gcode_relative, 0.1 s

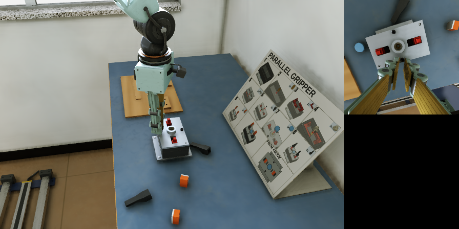R 735 228 99, 1 0 -100, -42 -91 0, 13. Camera 628 -513 710, 16 78 -60, 98 -20 1

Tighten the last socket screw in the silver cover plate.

G91 G1 X0.0 Y-2.3 Z0.0 A-0.4 B0.1 C8.8 S12.7
